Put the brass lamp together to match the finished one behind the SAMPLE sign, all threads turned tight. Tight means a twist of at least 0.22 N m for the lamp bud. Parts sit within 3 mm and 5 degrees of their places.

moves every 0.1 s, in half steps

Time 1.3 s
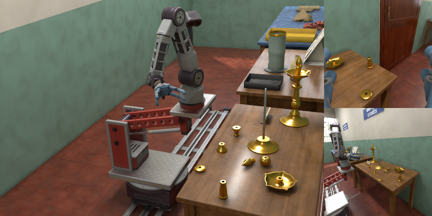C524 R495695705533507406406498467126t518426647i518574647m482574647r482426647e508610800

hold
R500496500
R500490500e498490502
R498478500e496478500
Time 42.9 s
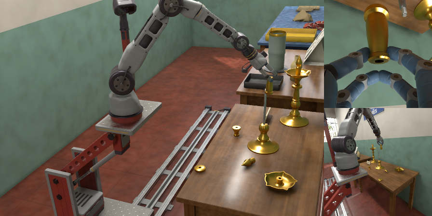C524 R624671697566575504495499600017t518485647i518518647m482506643r482496643e503573690

R495446554498490500500
R495470552500490500500
R494496540
R496514524500496502500
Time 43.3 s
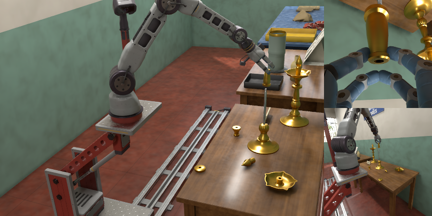C524 R623665708566575507489500599017t518485647i518518647m482506643r482496643e500571694

R497518510
R500518502
R500520500
R498526500
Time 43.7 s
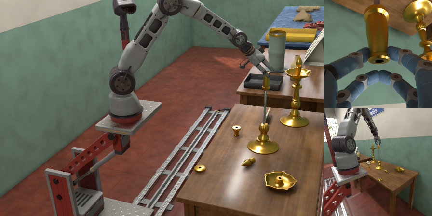C524 R623670709565575508488500599017t518485647i518518647m482506643r482496643e502573694

R498532500
R498546500
R498562498
R498578498
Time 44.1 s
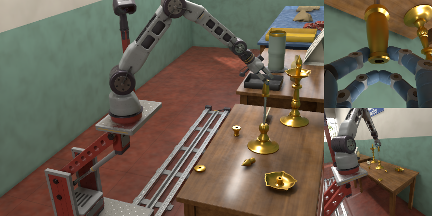C524 R623679709565575508488500599017t518485647i518518647m482506643r482496643e506576695

R498590498
R496598498
R498602498
R500600498
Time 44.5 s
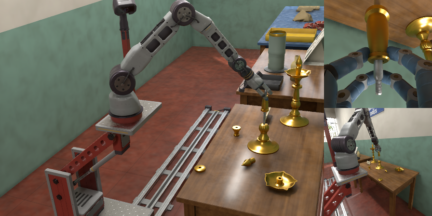C524 R622703708565575508488500599017t518484647i518518647m482506643r482496643e516586696

R500596498
R500582498
R500562498
R498536500
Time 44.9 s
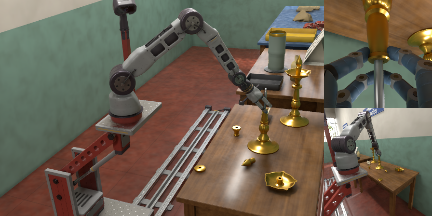C524 R622719708565575508488500599017t518484647i518518647m482506643r482496643e525596697

hold
hold
R500498498
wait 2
Rt500514495i500478491m500486493r500513493
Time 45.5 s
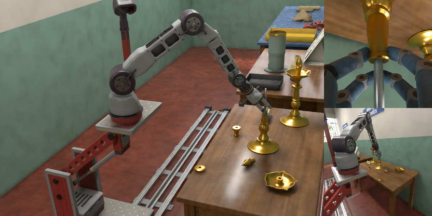C524 R622721708565575508488500599017t518484647i518518647m482506643r482496643e526598697

Rt500499500i500499500m500499500r500501500
R500496500i500501500m500501500r500499500
hold
Rt500500499i500500499m500500499r500500499
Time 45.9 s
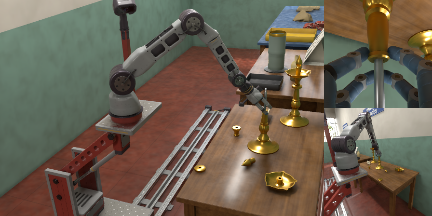C524 R622721708565575508488500599023t518482647i518521648m482508644r482494643e526597697

Ri500500499m500500499r500500499
R498498500t500496499i500503499m500504500r500495500
R492496499t500492499i500506499m500512502r500486502
R476490496t500489499i500510499m500516503r500482503
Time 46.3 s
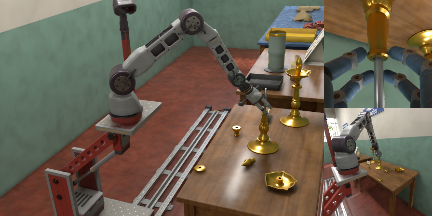C524 R621720708565575508488500599033t519475646i518525647m482515645r482486644e525597697

R456482494t500489500i500510500m500517503r500481503
R438474493t500491501i500510500m500516502r500484502
R427472490t500491501i500509500m500514501r500486501
R419486481499504506500t500491500i500510500m500513500r500487500
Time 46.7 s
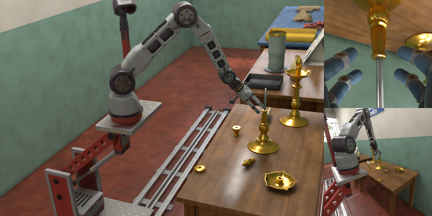C524 R607715706565575507489500599058t519463647i518537647m482534647r482466647e518588696

R416504471501506512500t500491500i500509500m500511500r500488500
R415520460501508516500t500495500r500492500
R414528454500510518500
R414534454500510520500
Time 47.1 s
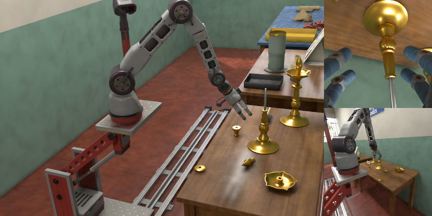C524 R588719697556583504495498600071t519456647i518544647m482543647r482457647e513582693

R414534452500510522500
R414536452500512522500
R414538452500512520500
R416538452500510520500
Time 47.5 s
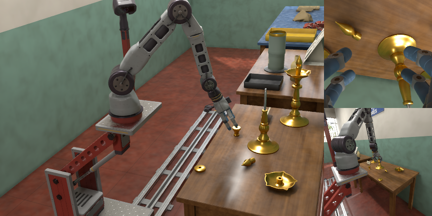C524 R569728687543590500504498600072t519456647i518544647m482543647r482456647e512581688

R416538452500510522500
R416538454500512522500
R416538452500512520500
R416540452500512520500
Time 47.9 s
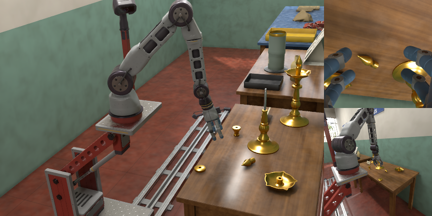C524 R551736676529596498513499599072t519456647i518544647m482543647r482456647e514583681

R416540454500512522500
R418542455502512522500
R418544455502512520500
R423548457502512520500
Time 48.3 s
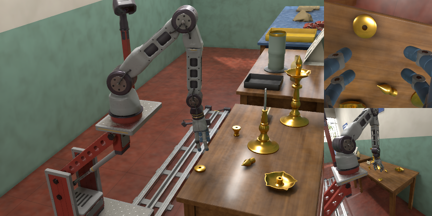C524 R532746666514599497522500598072t519456647i518544647m482543647r482456647e518588671

R435550464502514518500
R458548476503510512500
R481540486501504506500
R495524493500502504500
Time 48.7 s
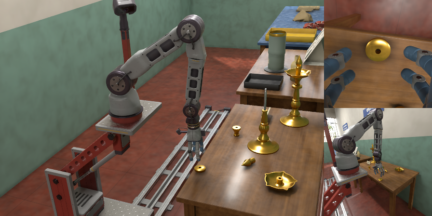C524 R524755662506600498527500596072t519456647i518544647m482543647r482456647e523597663

hold
hold
hold
hold
hold
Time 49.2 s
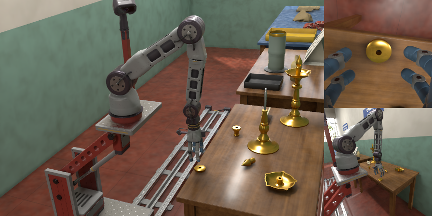C524 R524755662505600498528500596072t519456647i518544647m482543647r482456647e524598662

R504522500
R510546499
R514566497
R514572495
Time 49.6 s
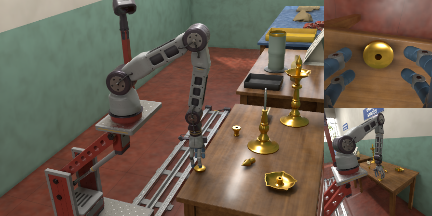C524 R526766661505600498528500596072t519456647i518544647m482543647r482456647e529607661

R512564497
R510544497
R506522499
hold
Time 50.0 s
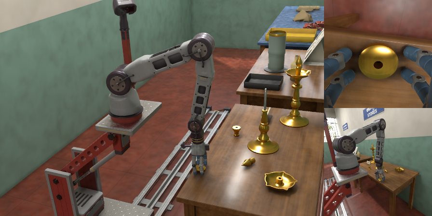C524 R528774661505600498528500596072t519456647i518544647m482543647r482456647e534618660

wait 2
Rt500501500i500498500m500499500r500502500
Rt500505500i500495500m500495500r500505500
Rt500508500i500492500m500492500r500509500
Rt500510500i500490500m500489500r500510500
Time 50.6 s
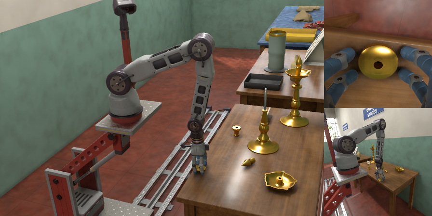C524 R528774661505600498528500596060t519462647i518538647m482537647r482462647e534618660

Rt500511500i500489500m500489500r500511500
Rt500511500i500488500m500488500r500511500
Ri500489500m500494500r500511500
Rt500500499i500500499m500499500r500505500
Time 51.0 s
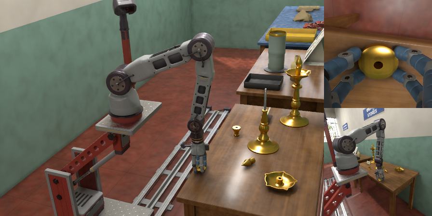C524 R528774661505600498528500596045t519470647i518530647m482529648r482473647e534617660

Rt500505498i500495498m500494498r500504499
R500502500t500510497i500488497m500487496r500510497
Rt500514497i500481495m500481494r500516495
Rt500514497i500480495m500480495r500517495
Ri500481495m500481495
hold
Rt499509498i500487497m500487497r500512497
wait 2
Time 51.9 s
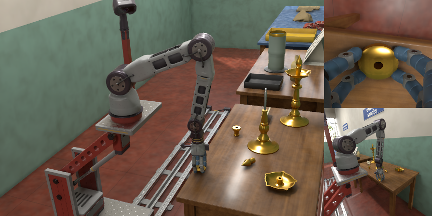C524 R528774661505600498528500596042t519471647i518529647m482527647r482474647e534618660

R502478500
R508456501502498500500
R526438504500494500500t500511497i500485496m500485496r500513496
R547432508500490500500t500512497i500483496m500483495r500515496
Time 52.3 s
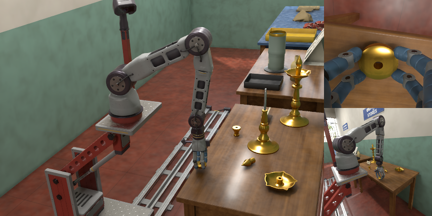C524 R531767661505600499526500597042t519471647i518529647m482527647r482474647e530609662

R565430514500486500500t499514496i500481495m500481494r500517495
R575432515500486500500
R579436517500488500500i500482495
R581438517500490500500
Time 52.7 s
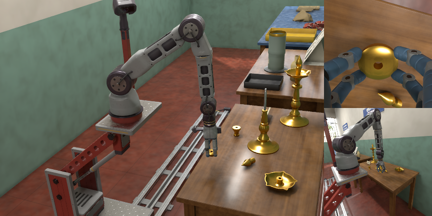C524 R546752664505600499516500599041t519471647i518529647m482527647r482474647e524597669

R581438517500492500500
R581438519500492500500
R581440519500492500500
R581440519500494500500
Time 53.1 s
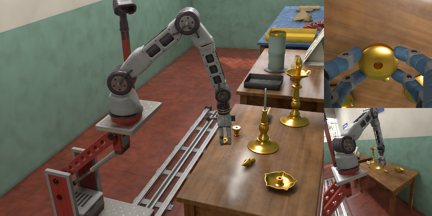C524 R563739668505600499510500599041t519471647i518529647m482527647r482474647e520591675

R581440519500494498500
R581440519502494498500
R581440519502494500500
R581438519500494500500
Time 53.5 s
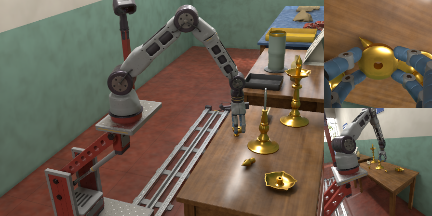C524 R581726673505600500506500600041t519471647i518529647m482527647r482474647e519589679

R580438521500494500500
R578438521500496500500
R578440521500496500500
R578438521500494498500
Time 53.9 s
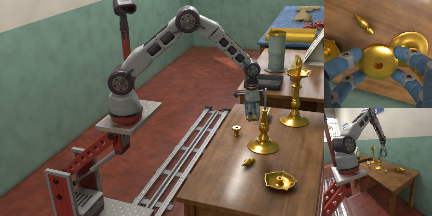C524 R598713677505600500502500600041t519471647i518529647m482527647r482474647e521591682

R578438521500494498500
R576436521500494500500
R574438521500494500500
R567444520
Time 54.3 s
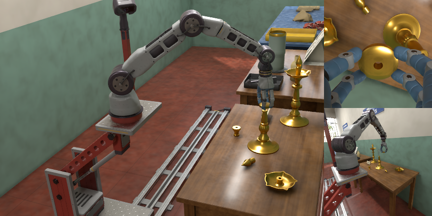C524 R615699682505600500497500600041t519471647i518529647m482527647r482474647e526597685

R553454517500496498500
R535466511
R518482506
R506494503500500500500
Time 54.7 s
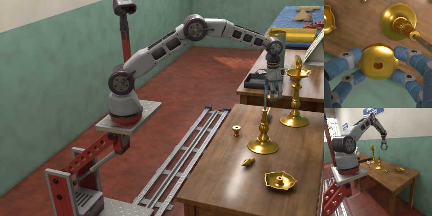C524 R623692685505600500496500600041t519471647i518529647m482527647r482474647e529602686

hold
hold
R498484518500498500500
R497470538500496500500
